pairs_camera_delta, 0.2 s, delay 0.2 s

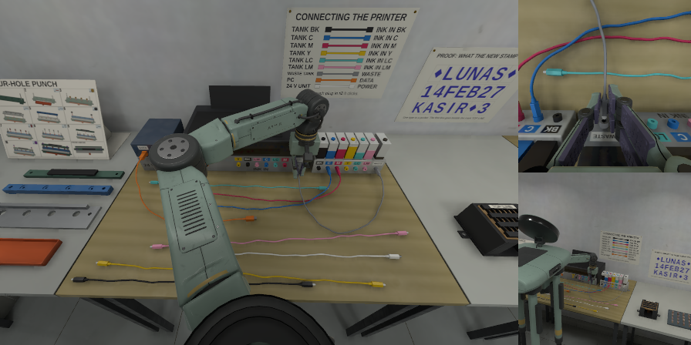R 138 -5 729, 0 70 71, -100 -1 1, 11. Base. Head 0 45. Camera 570, 0 -71 -71

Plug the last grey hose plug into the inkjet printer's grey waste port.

position x=+0 y=-7 z=+7 rotation rx=+0.0 ry=-0.5 rz=-0.5 grip=-11
